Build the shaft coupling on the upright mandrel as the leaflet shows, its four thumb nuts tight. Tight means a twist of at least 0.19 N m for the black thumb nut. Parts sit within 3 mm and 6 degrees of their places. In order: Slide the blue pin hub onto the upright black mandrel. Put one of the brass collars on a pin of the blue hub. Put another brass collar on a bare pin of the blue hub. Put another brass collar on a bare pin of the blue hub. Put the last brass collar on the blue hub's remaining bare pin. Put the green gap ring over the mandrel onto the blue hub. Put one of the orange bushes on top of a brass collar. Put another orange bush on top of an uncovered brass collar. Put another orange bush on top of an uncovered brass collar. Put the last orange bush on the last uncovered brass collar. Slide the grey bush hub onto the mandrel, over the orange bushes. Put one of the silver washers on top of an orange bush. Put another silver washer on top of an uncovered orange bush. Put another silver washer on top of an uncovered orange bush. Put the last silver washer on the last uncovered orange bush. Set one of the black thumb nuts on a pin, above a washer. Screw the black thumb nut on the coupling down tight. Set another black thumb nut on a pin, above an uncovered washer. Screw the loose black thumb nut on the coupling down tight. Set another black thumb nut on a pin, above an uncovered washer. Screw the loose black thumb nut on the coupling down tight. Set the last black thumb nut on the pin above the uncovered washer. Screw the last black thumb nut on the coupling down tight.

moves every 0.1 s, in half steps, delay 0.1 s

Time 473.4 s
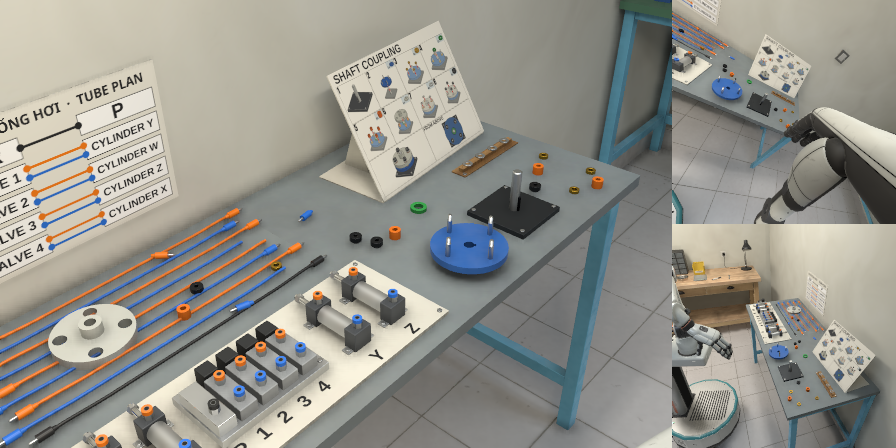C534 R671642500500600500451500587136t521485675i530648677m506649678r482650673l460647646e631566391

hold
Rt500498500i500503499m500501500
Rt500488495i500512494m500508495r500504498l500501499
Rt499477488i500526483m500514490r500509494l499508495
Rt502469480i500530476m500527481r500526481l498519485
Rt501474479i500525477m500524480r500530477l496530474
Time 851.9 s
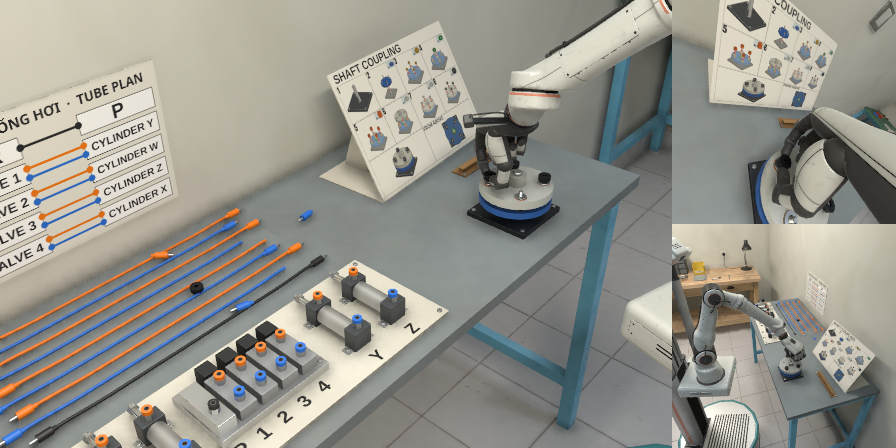C534 R576698578501600500490500600009t522544655i526586656m509564598r486559588l469558579e647570493

Rt502495499i500504499
Rt500496499i501504499
Rt495498500i505502500
Rt489502500i510499500
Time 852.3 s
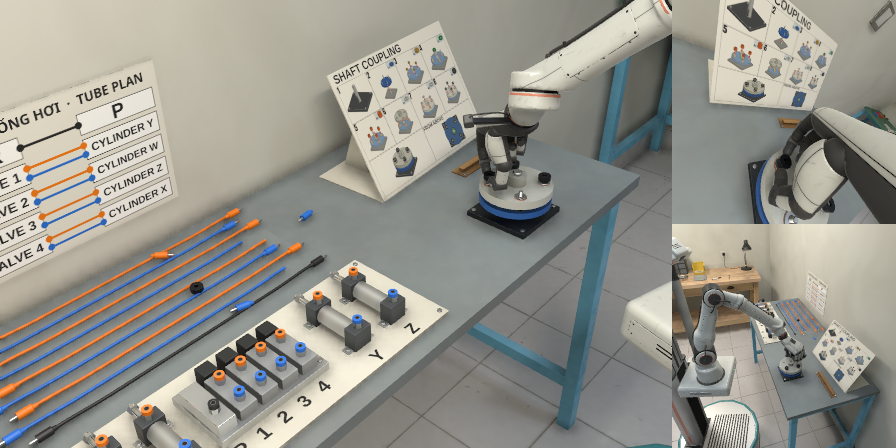C534 R576698578501600500490500600015t525540655i526589655m509564598r486559588l469558579e647570493

Rt486505500i513495500
R502500501t489506500i511494500
Rt495507500i504493499
Rt502508499i498492498
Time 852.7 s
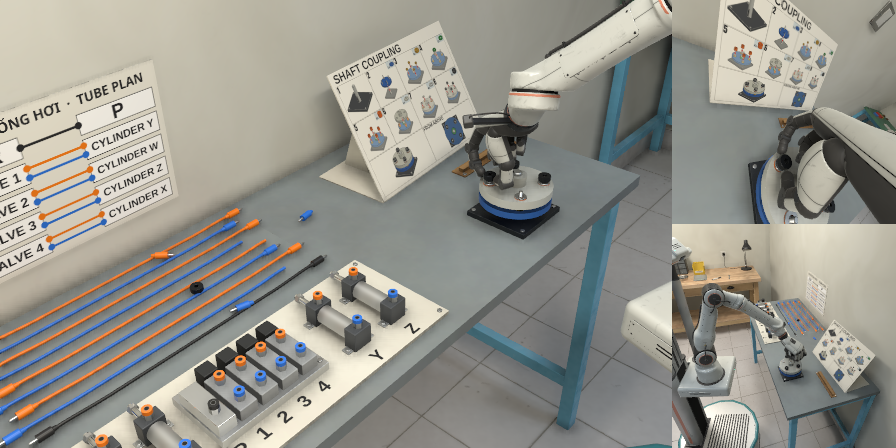C534 R576698578501600500490500600008t509545655i541585656m509564598r486559588l469558579e647570494

Rt506509498i495491497
Rt507506499i495494498
hold
Rt507505498i495496497
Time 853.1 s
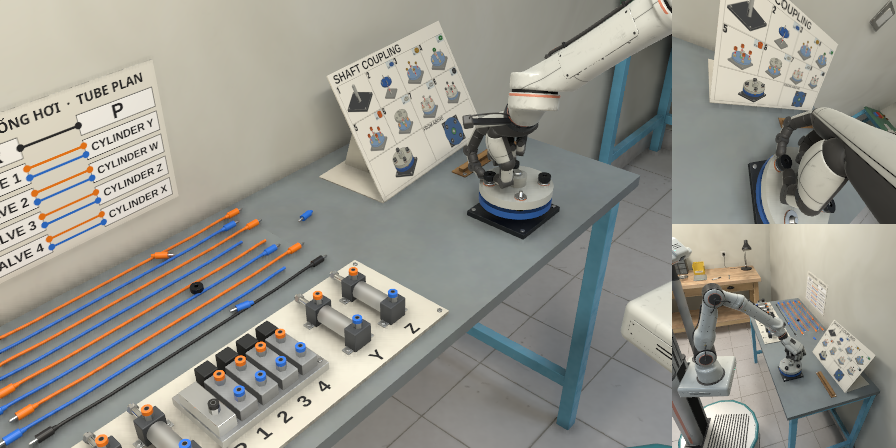C534 R576698578501600500490500600002t511549655i538581655m509564598r486559588l469558579e647570494

Rt508505497i495496497
Rt509505497i494496497
R503498499t510505497i494496497
Rt509506497i494495497
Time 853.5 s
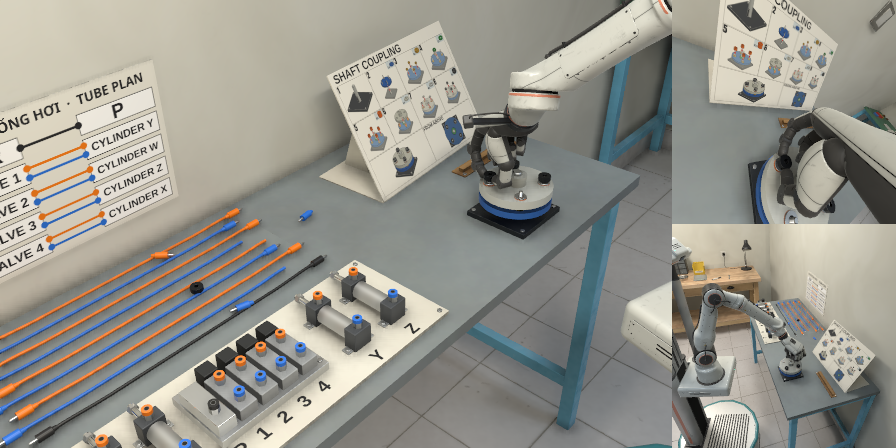C534 R576698578501600500490500600006t516546655i533583656m509564598r486559588l469558579e647570494

Rt509506497i495494497
Rt507507497
Rt504499500i498501500
Rt501497500i499504500
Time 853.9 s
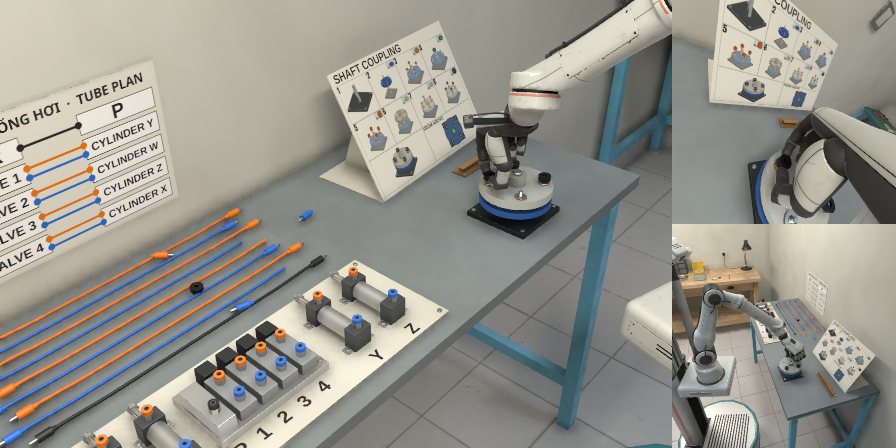C534 R576698578501600500490500600009t523544655i526585656m509564598r486559588l469558579e647570494

Rt501496499i500505499
Rt497497499i503503499
Rt491499500i508500500
Rt486503500i512496500
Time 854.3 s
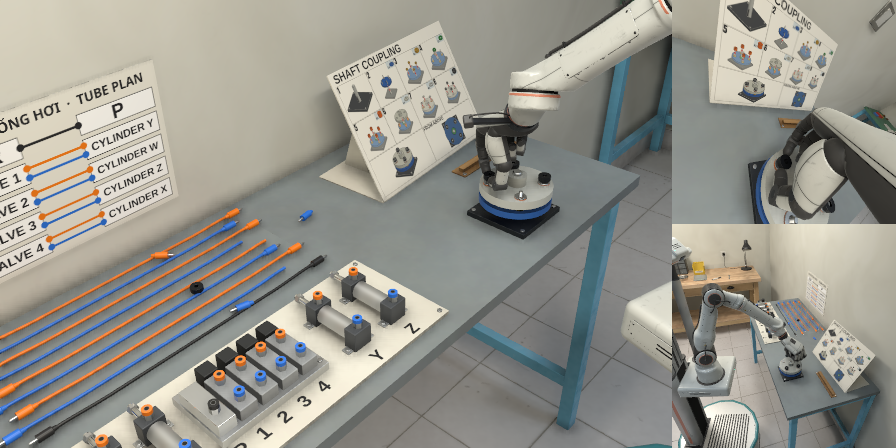C534 R576698578501600500490500600015t524540655i526590655m509564598r486559588l469558579e647570494

Rt487506500i513494500
Rt493507500i507494500
Rt500508499i500493499
Rt505509499i495491498
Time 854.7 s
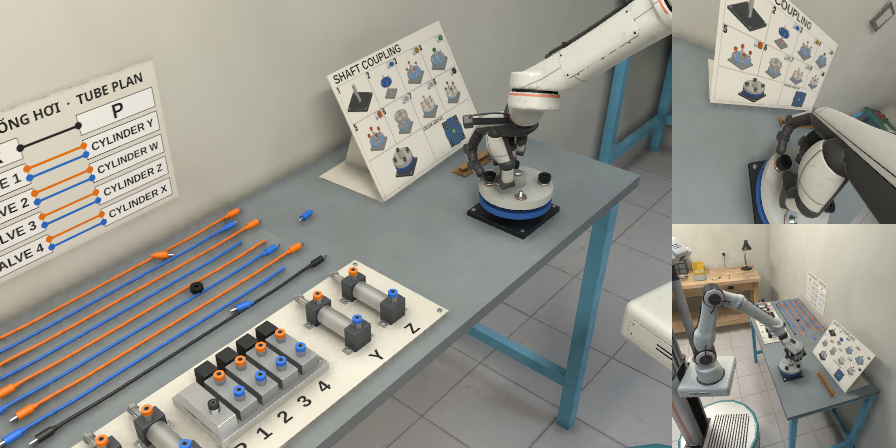C534 R576698578501600500490500600007t509545655i541584656m509564598r486559588l469558579e647570494

Rt506509498i495492497
Rt507506499i496494498
Rt507505498i495495497
Rt508504498i495495497
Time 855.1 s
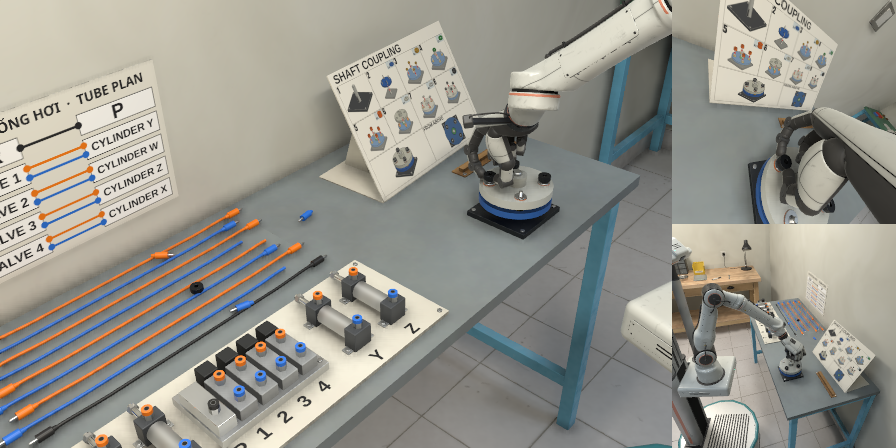C534 R576698578501600500490500600002t511549655i538581656m509564598r486559588l469558579e647570494

Rt509504497i494496496
Rt510504497i494495497
Rt510505497i493495497
Rt509506497i494494497
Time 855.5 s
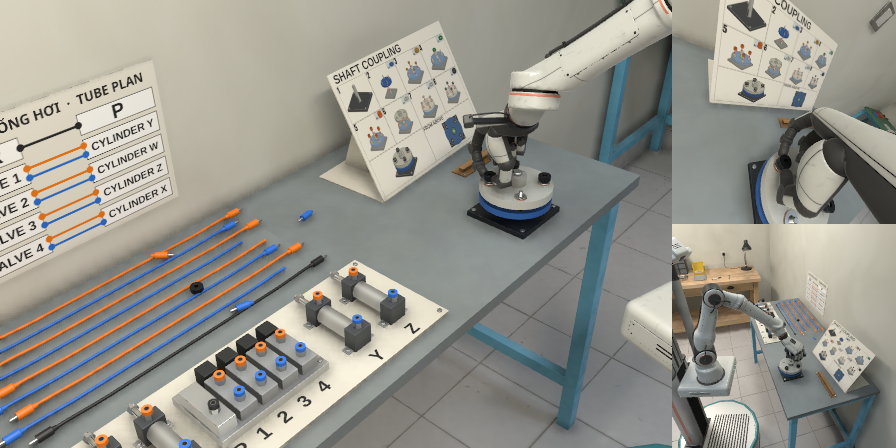C534 R576698579501600500490500600007t518545655i532584656m509564598r486559588l469558579e647570494

Rt508507497
hold
Rt502498500i499502500
Rt501495500i500505500
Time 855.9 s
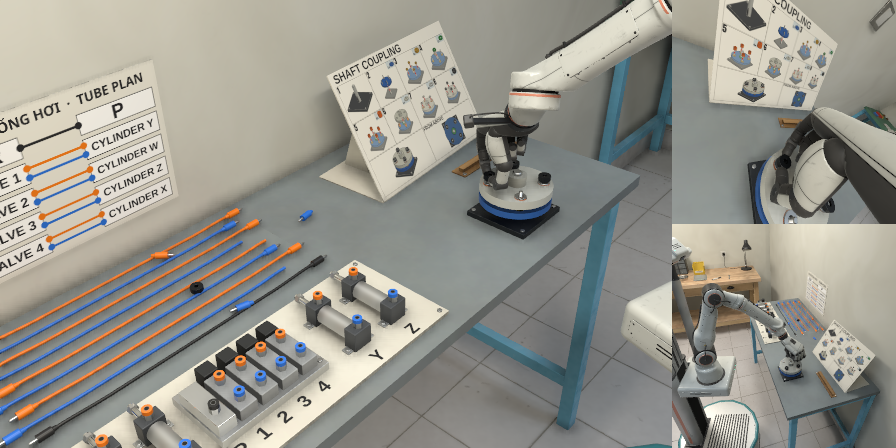C534 R576698579501600500490500600009t524544655i526585656m509564598r486559588l469558579e647570494

Rt499496499i501504499
Rt494498499i506502499
Rt488502500i511498500
Rt486505500i513495500
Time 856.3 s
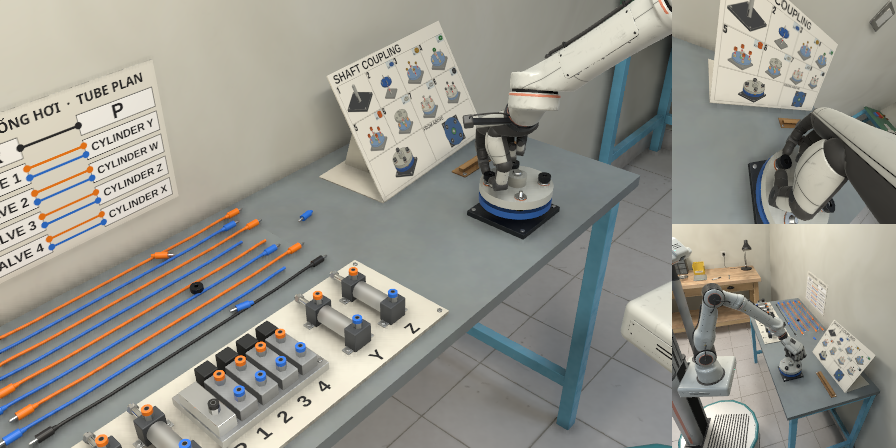C534 R576698578501600500490500600015t523540655i528590655m509564598r486559588l469558579e647570494

Rt490506500i509494500
Rt497507499i503493499
Rt503509499i497492498
Rt506510498i495491497
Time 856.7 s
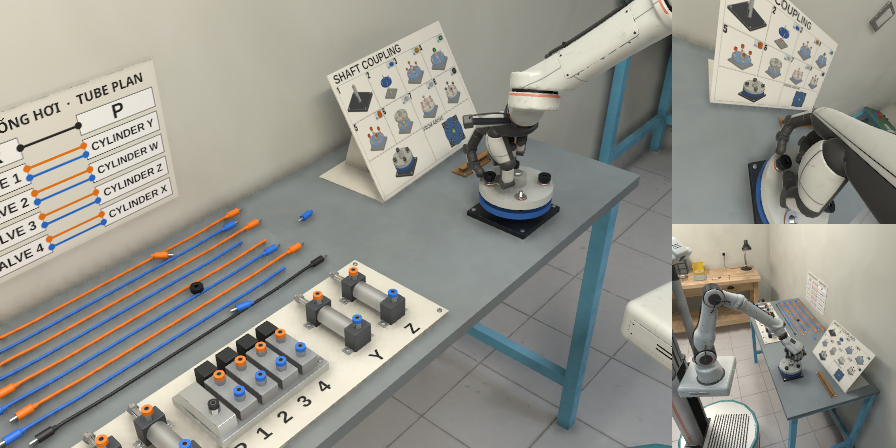C534 R576698578501600500490500600006t509546655i541583655m509564598r486559588l469558579e647570494

Rt506506499i495494498
Rt506505499
Rt507504498i495495497
Rt508504498i494496497
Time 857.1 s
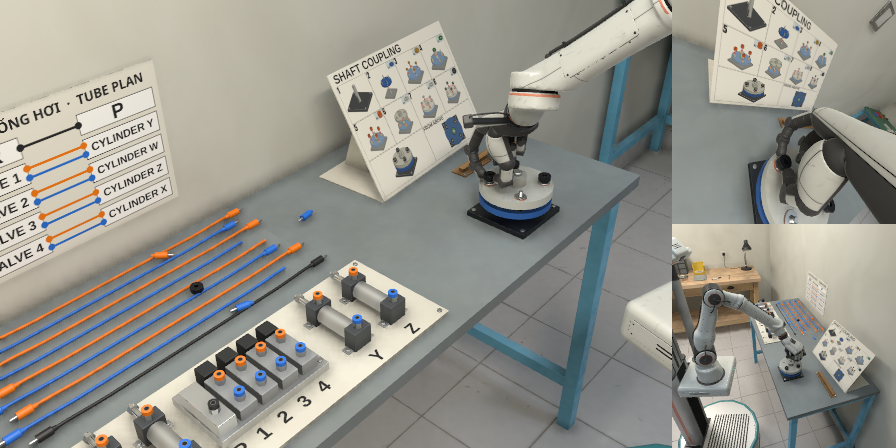C534 R576698578501600500490500600002t512549655i538581656m509564598r486559588l469558579e647570494

Rt510504498i494496497
Rt510505497i494496497
Rt510506497i495495497
Rt509506497i495494497
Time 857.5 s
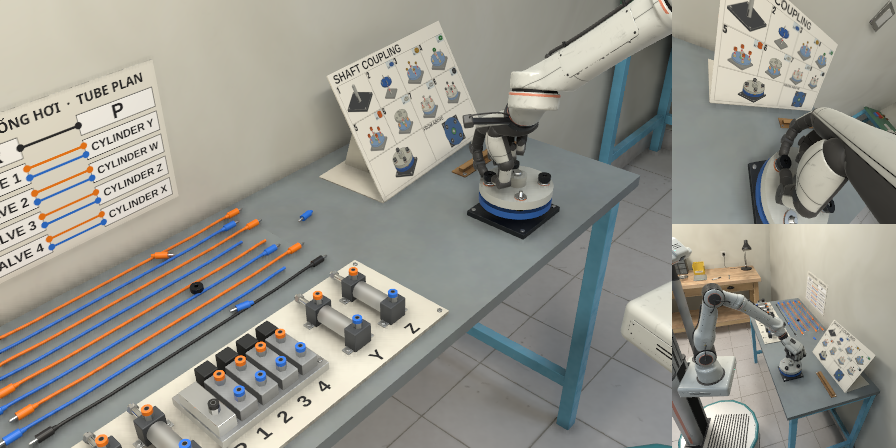C534 R576698578501600500490500600008t518545655i531585656m509564598r486559588l469558579e647570494

Rt508507497
Rt503499500i497501500
Rt501496500i499504500
Rt500496500
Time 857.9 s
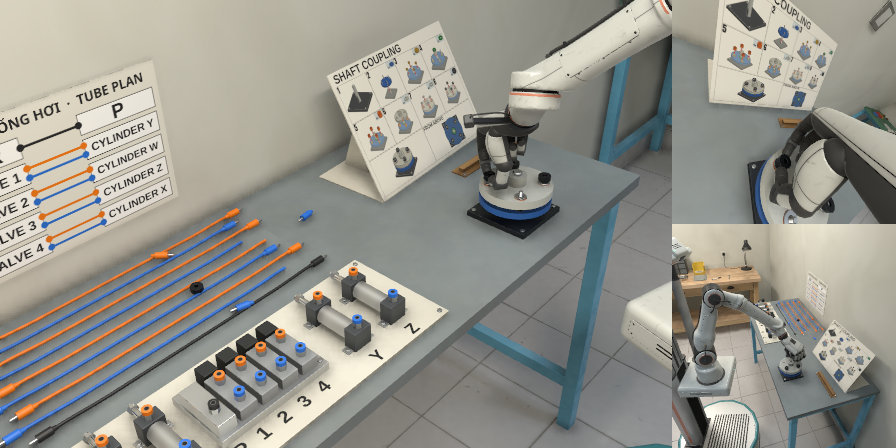C534 R576698578501600500490500600011t524543655i525587656m509564598r486559588l469558579e647570494

Rt496497499i504502499
Rt490500500i509499500
Rt486504500i513496500
Rt487506500i512495500
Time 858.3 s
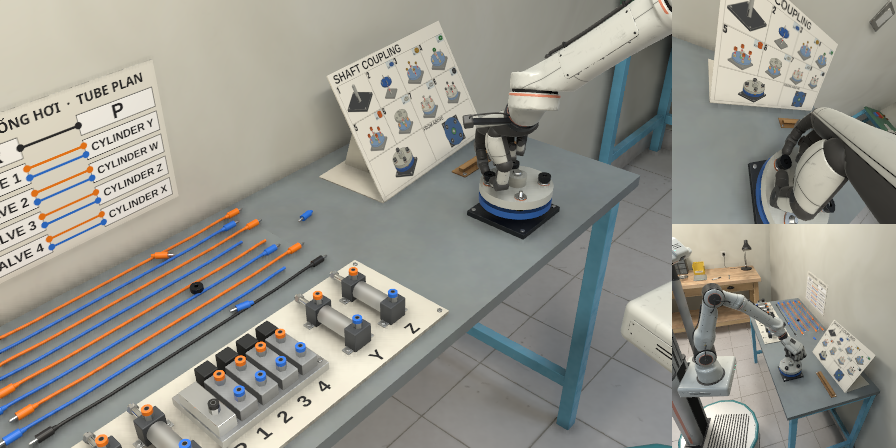C534 R576698578501600500490500600015t520540655i530589656m509564598r486559588l469558579e647570494

Rt494507499i506494499
Rt501508499i499493498
Rt506509498i495491497
Rt507507499i495493498
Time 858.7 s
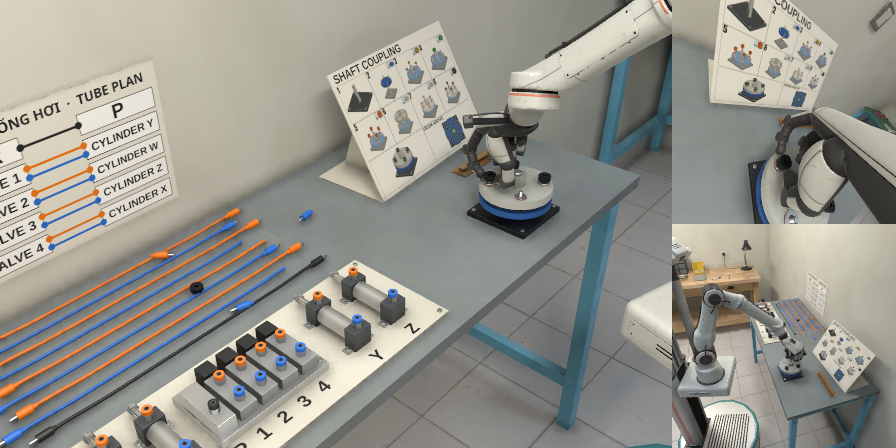C534 R576698578501600500490500600004t509548654i540582655m509564598r486559588l469558579e647570494

hold
Rt507504499i496495498
Rt508504498i495496497
Rt509504498i494496497
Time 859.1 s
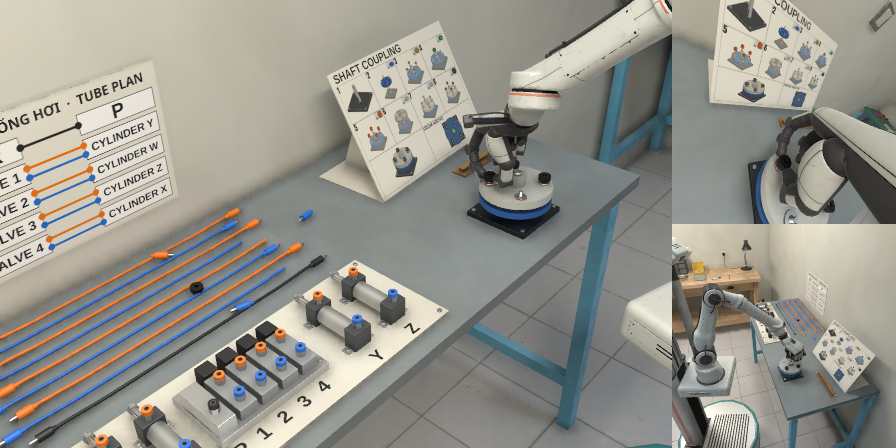C534 R576698578501600500490500600002t512549655i538581656m509564598r486559588l469558579e647570494

Rt510504497i494496497
Rt510505497i494495497
Rt509506497i494494497
R501500498t508507497i496494497
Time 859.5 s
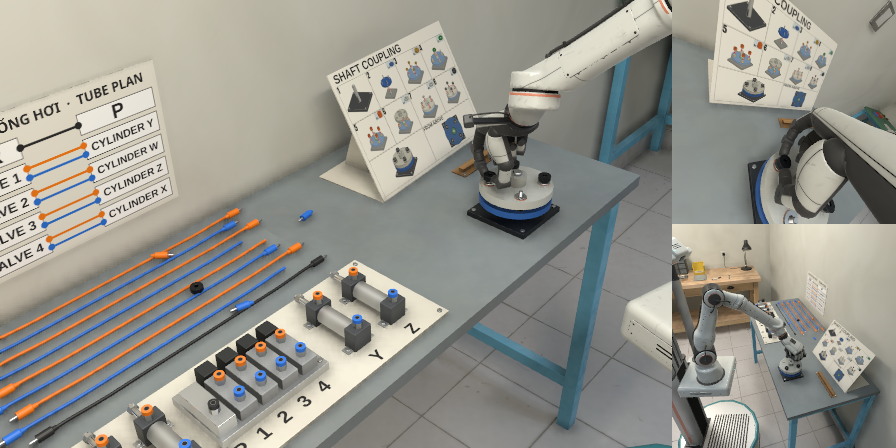C534 R576698578501600500490500600008t520545655i530585656m509564598r486559588l469558579e647570494

Rt504500499i497500499
Rt502497500i499503500
Rt502495500i500504500
Rt498497500i502503500
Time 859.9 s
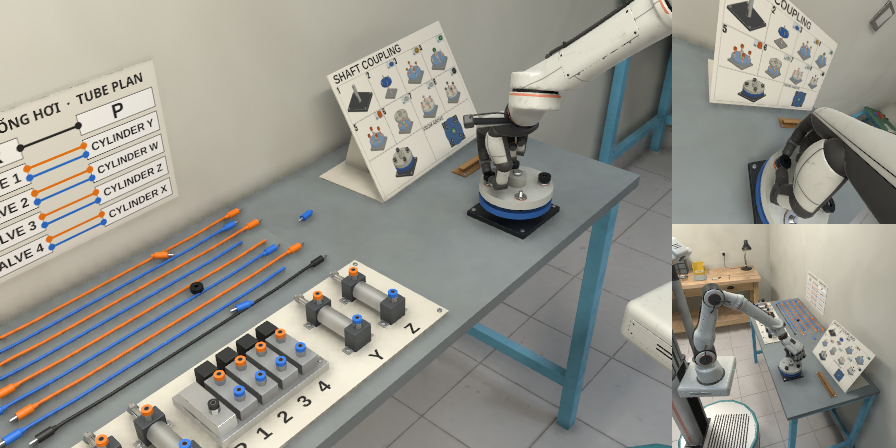C534 R576698578500600500490500600011t524543655i525587656m509564598r486559588l469558579e647570494

Rt492499500i507501500
Rt487503500i512497500
Rt486506500i513495500
Rt492506499i508494499
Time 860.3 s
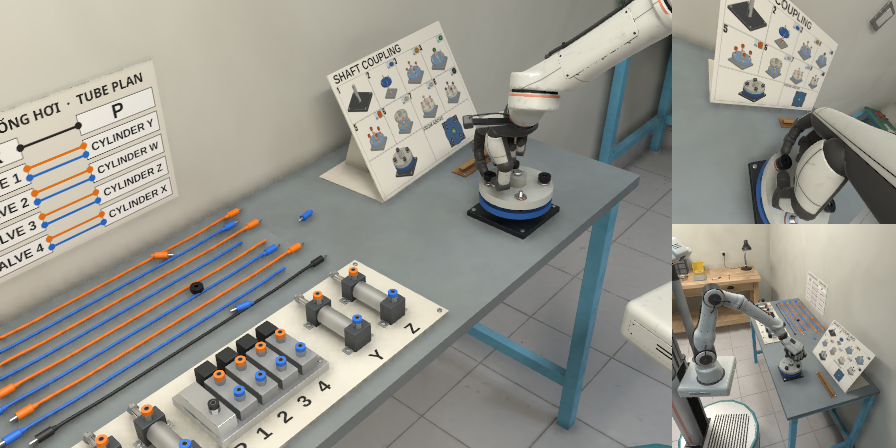C534 R576698578501600500490500600014t517541655i533589656m509564598r486559588l469558579e647570494

Rt499507499i501493498
Rt505509499i496492498
Rt506509498i495491497
Rt506506499i496494498
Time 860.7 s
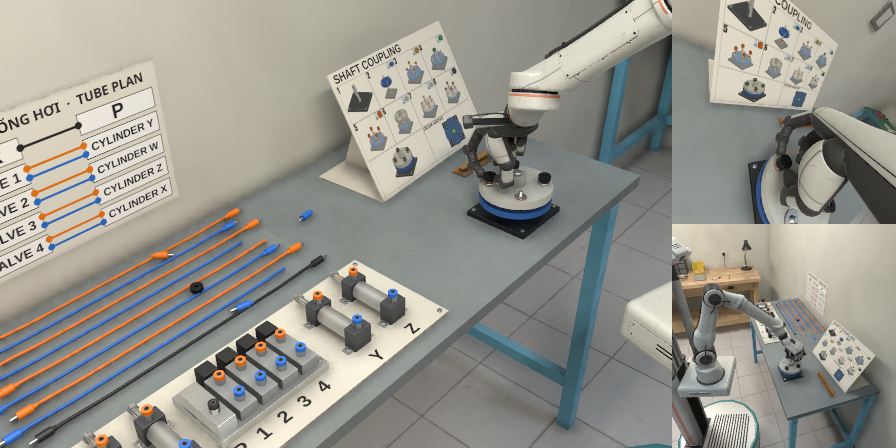C534 R576698578501600500490500600002t511549655i539581655m509564598r486559588l469558579e647570494

Rt507505498i496495497
Rt508504498i495495497
Rt509504498i494496497
Rt509505498i493496497
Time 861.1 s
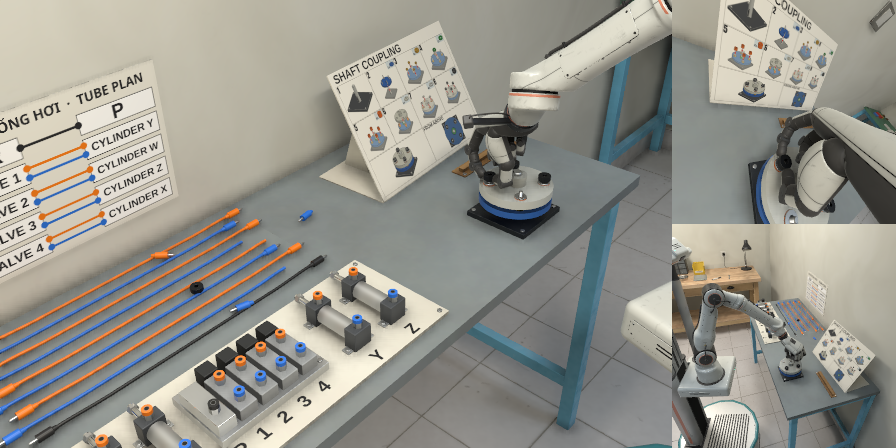C534 R576698578501600500490500600004t514547655i536582656m509564598r486559588l469558579e647570494

Rt509505497i493495497
Rt509506497i495494497
Rt508507497i496494497
hold
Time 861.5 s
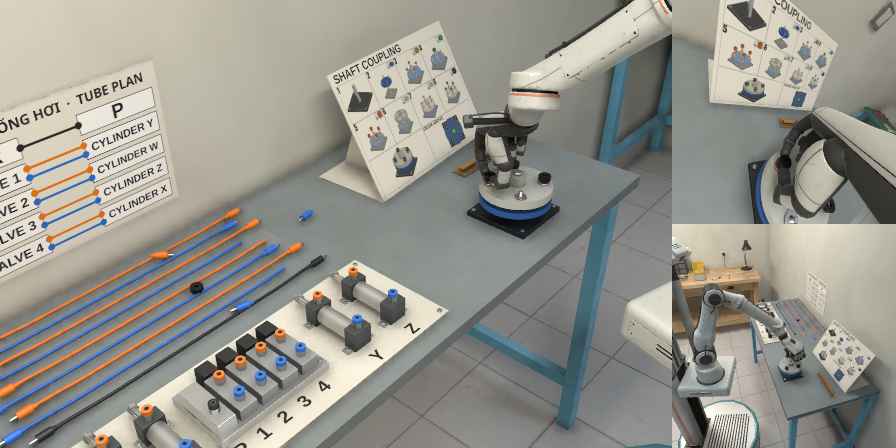C534 R576698578501600500490500600009t522545655i528585656m509564598r486559588l469558579e647570494

Rt502498499i498502499
Rt501495500i499504500
Rt500495500i501504500
Rt495498500i505502500
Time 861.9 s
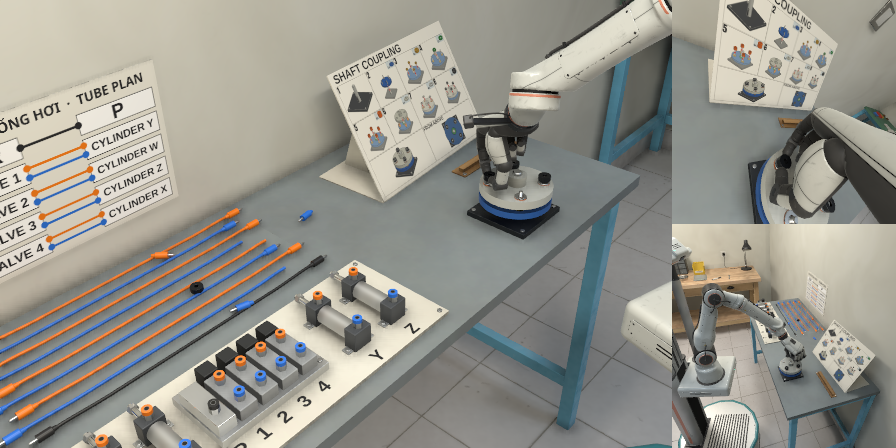C534 R576698578501600500490500600013t524541655i525588656m509564598r486559588l469558579e647570494

Rt489501500i510499500
Rt486505500i513495500
Rt489506500i511494500
Rt495507499i504494499
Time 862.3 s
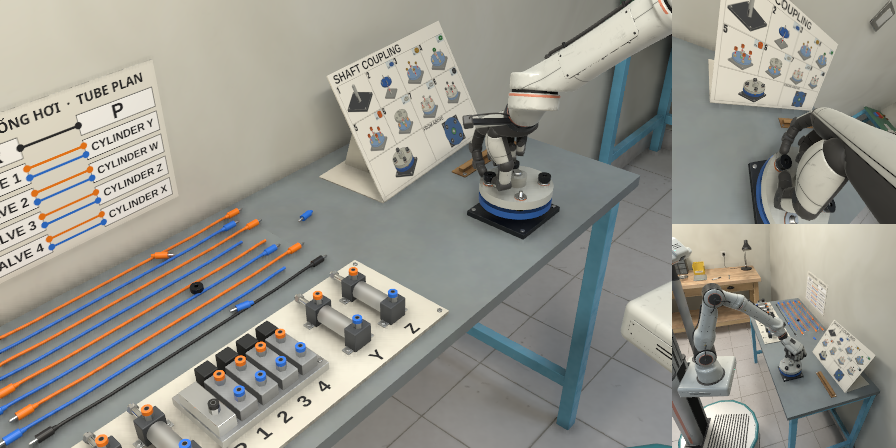C534 R576698578501600500490500600011t512543655i538587656m509564598r486559588l469558579e647570494

Rt502508499i498492498
Rt506510498i495491497
Rt507506499i495493498
hold
